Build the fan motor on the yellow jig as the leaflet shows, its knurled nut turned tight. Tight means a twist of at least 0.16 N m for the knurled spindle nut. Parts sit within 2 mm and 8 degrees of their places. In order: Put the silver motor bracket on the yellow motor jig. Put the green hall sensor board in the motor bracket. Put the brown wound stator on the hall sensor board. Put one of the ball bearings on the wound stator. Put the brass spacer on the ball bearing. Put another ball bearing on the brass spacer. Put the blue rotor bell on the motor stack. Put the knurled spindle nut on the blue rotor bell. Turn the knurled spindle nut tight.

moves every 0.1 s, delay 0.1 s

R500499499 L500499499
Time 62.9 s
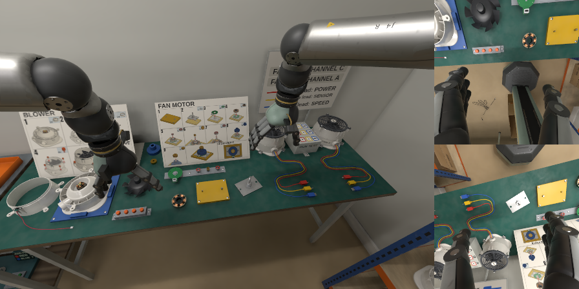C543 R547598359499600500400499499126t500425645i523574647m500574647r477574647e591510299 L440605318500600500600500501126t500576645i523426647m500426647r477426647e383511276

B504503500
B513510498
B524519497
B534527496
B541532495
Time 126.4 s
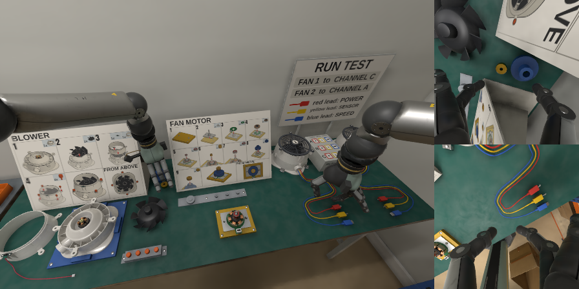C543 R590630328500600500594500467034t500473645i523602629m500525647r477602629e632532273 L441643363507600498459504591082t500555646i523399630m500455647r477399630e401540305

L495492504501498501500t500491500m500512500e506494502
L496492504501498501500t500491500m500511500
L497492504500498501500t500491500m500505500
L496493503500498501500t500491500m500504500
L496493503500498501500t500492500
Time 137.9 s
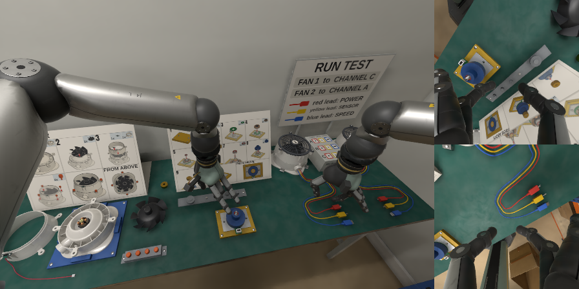C543 R590630328500600500594500467034t500473645i523602629m500525647r477602629e631532274 L490632334501600499423502563040t500530645i523400632m500472647r477400631e424533312

L454510523r500498498
L452510524i500499499e475504493
L454510523e479503493
L454510524e481506494
L455512523e484507495
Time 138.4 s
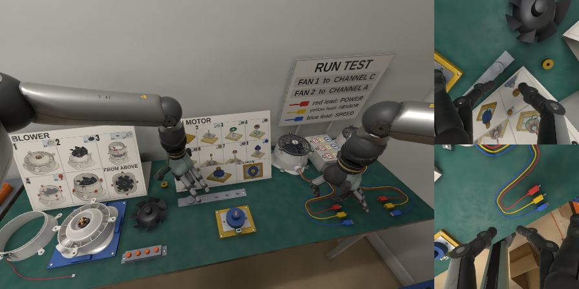C543 R590630328500600500594500467034t500473645i523602629m500525647r477602629e632532274 L465638347501600499423501563040t500530645i523397629m500472647r477397629e410535309

L457514522501500500500
L461516519
L470519514
L482518508
L492514504
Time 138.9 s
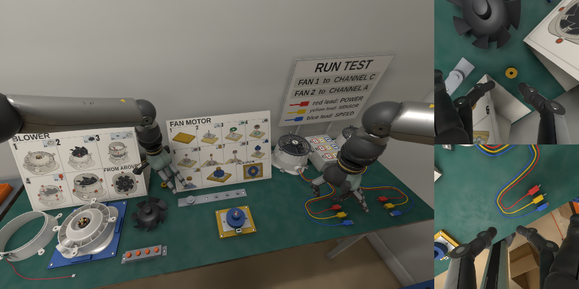C543 R590631328500600500594500467034t500473645i523602629m500525647r477602629e632532274 L443647358501600499423501563040t500530645i523397629m500472647r477397629e403541306

L498508501
L500503499
hold
hold
L500503497
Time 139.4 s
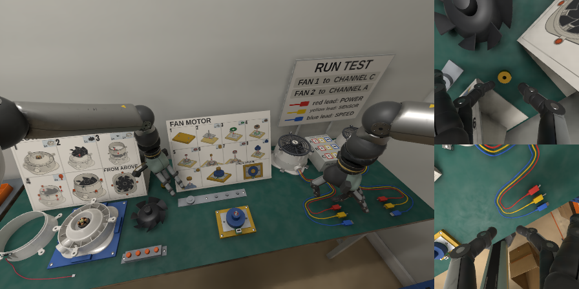C543 R590631328500600500594500467034t500473645i523602629m500525647r477602629e632532274 L441652360500600500423500563040t500530645i523397629m500472647r477397629e402543307

L501508496
L501514495
L501516496
L500513497
L500508498
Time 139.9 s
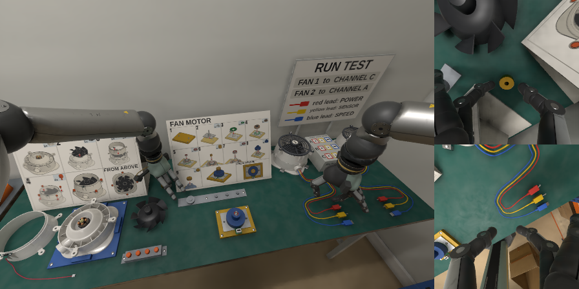C543 R590631328500600500594500467034t500473645i523602629m500525647r477602629e632532274 L442657358500600500423500563040t500530645i523397629m500472647r477397629e403547307

L499503499
L499501499
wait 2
Lt500498500m500502500
Lt500495500m500506500
hold
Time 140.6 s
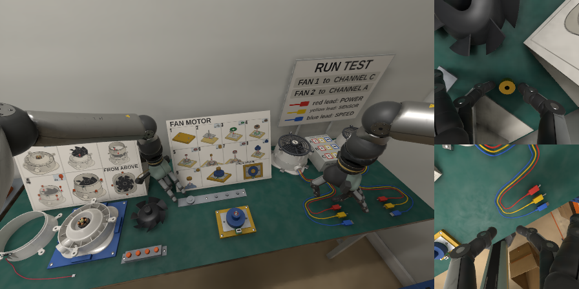C543 R590631328500600500594500467034t500473645i523602629m500525647r477602629e632532274 L442660358500600500423500563039t500529645i523397629m500472647r477397629e403548308

Lt500495500m500506500
Lt500495500m500506500
Lt500495500m500506500
Lt500500501m500506500
Lt500494498i500501501m500510496r500501501
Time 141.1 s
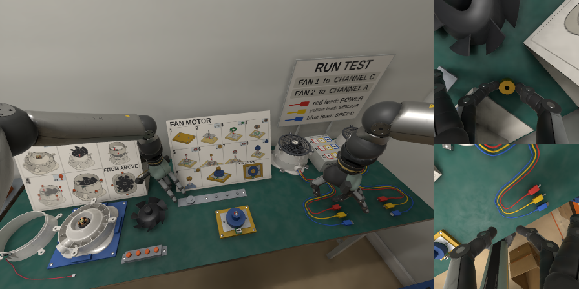C543 R590631328500600500594500467034t500473645i523602629m500525647r477602629e632532274 L442660358500600500423500563027t500524645i523397629m500479647r477397629e403548308

Lt500482493i500505504m500527487r500505505
Lt500471486i500506505m500540476r500506505
L500498499t500469484i500506505m500542473r500506505
L500492499t500469485i500506505r500506505
L500484499i500506505r500506505
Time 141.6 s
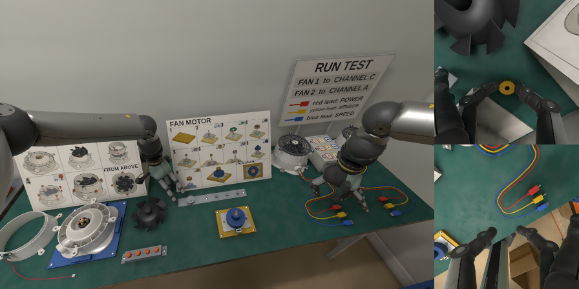C543 R590631328500600500594500467034t500473645i523602629m500525647r477602629e632532273 L442659358500600500423500563022t500522644i523403634m500482646r477403634e403548308

L500471498i500507505m500543474r500507505e500483498
L504460496500498500500i500507504e499476496
L514457491500494500500i500506504e502477497
L525460486500489500500i500507504m500543473r500504503
L534473481500484500500i500507504r500505503
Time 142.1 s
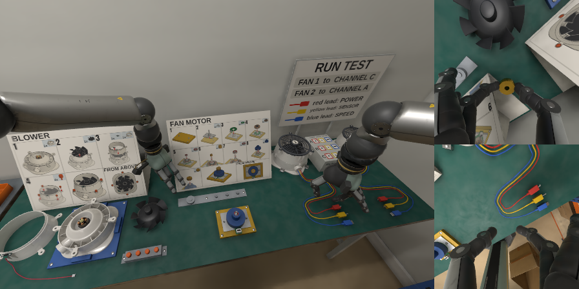C543 R590630328501600500594500467034t500473645i523602629m500525647r477602629e632532274 L446641356500600500419500558022t500521644i523412640m500482646r477411639e402538305

L541486478499481500500
L545494476499480500500i500504502r500501500
L544498476499481500500i500503501r500501500
L545499475499480499500r500502501e527502511
L545499475499479499500i500503501r500504502e533494510
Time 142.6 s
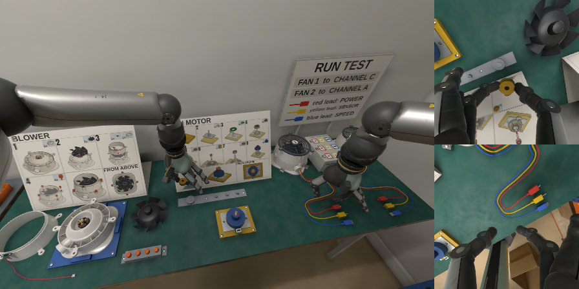C543 R590631328500600500594500467034t500473645i523602629m500525647r477602629e632532274 L470636344500600500403500526022t500521644i523420644m500482646r477415642e409537309

L545498475500479500500e534495509
L545499475500480500500e533502509
L545499475500480499500r500503501e534505508
L544499476500480499500e537497505
L542500476500480499500e539496503
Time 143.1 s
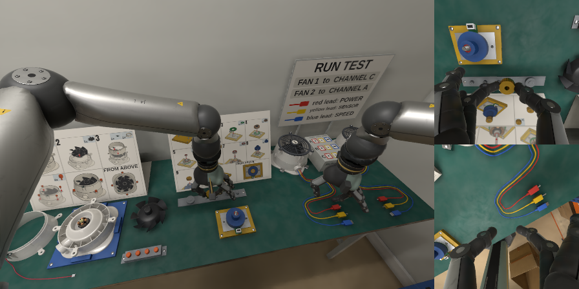C543 R590630328500600500594500467034t500473645i523602629m500525647r477602629e631532274 L495636332501600500401501487022t500521644i523422645m500482646r477420644e427536314

L542500476500481499500r500502501
L535502480499484500500
L526504485500487500500
L516507490500492499500
L506507495500497499500
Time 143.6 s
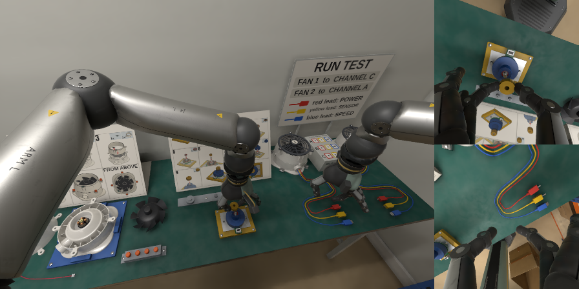C543 R590630328500600500594500467034t500473645i523602629m500525647r477602629e631532274 L513637322501600501408501460022t500521644i523422645m500482646r477422645e445537315

L501504498
hold
L499499499
hold
L499499499
L499501499
L499503499
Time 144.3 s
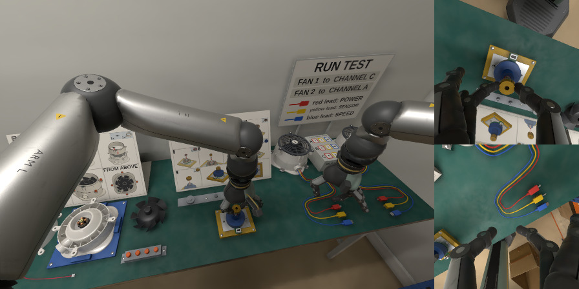C543 R590630328500600500594500467034t500473645i523602629m500525647r477602629e631532274 L515639321501600501410501457022t500521644i523422645m500482646r477422645e447540315

L499504498
L499505498
L499506499
L499506499
L499503499
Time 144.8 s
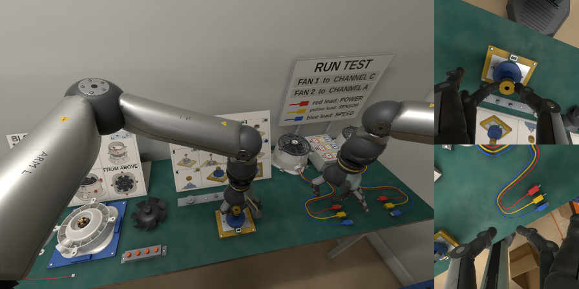C543 R590630328500600500594500467034t500473645i523602629m500525647r477602629e631532274 L515642321501600501410501457022t500521644i523422645m500482646r477422645e447541316

hold
hold
L499500499500513500500
L499500499500528500500
L499500499501541500500e505489498
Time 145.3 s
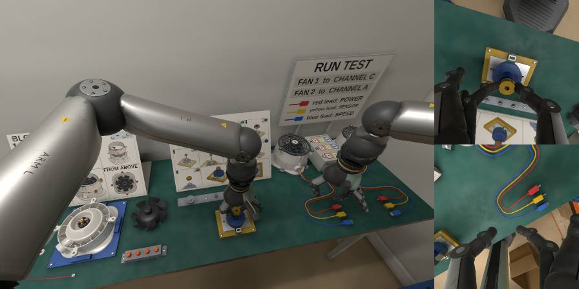C543 R590630328500600500594500467034t500473645i523602629m500525647r477602629e631532274 L515643321501600500405502470022t500521644i523422645m500482646r477422645e447542316

L499500499501550500500
L499501499500555500500e508484496
L498501499500554500500
L498500499500555500500
L498501499500554500500e510485495
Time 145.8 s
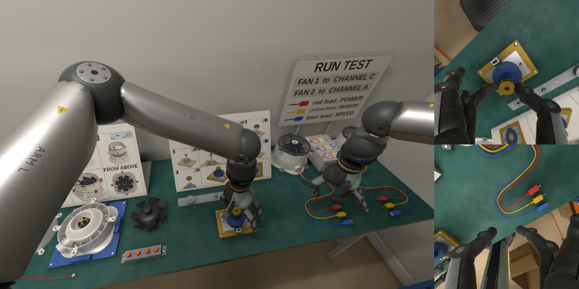C543 R590630328500600500594500467034t500473645i523602629m500525647r477602629e631532274 L515643321501600500415501553022t500521644i523422645m500482646r477422645e450534314

L498501499500554499500
L498501499501555499500
L498501499501554500500e514486493
L498501499500554500500
L498501499500555500500
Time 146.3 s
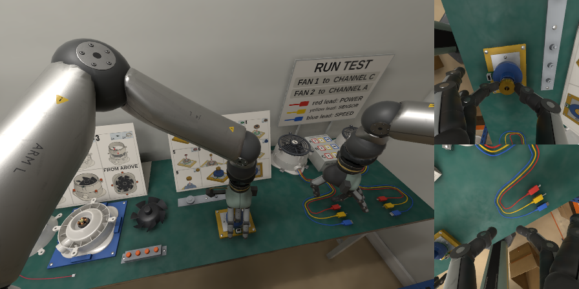C543 R590630328500600500594500467034t500473645i523602629m500525647r477602629e631532274 L515643321500600499511501599022t500521644i523422645m500482646r477422645e455526311

L498501499501555500500e509495496
L498501500501555500500e503502500
L498501500500554500500e503502500
L499501500500554500500e503502500
L499501500500555499500e500505502
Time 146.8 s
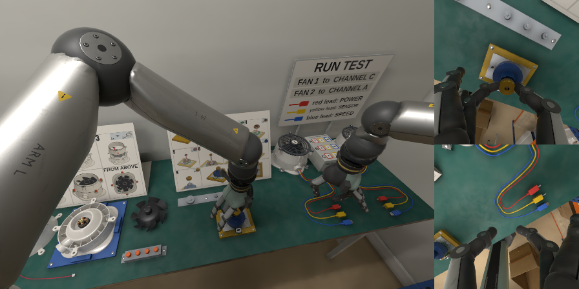C543 R590630328500600500594500467034t500473645i523602629m500525647r477602629e631532274 L515643321499600499591502541022t500521644i523422645m500482646r477422645e459522309

L499501499500554499500e500503501
L499501499501555499500e502501500
L499501499501553499500e501502501
L499501499500555500500e502501500
L499501499500554500500e500503501
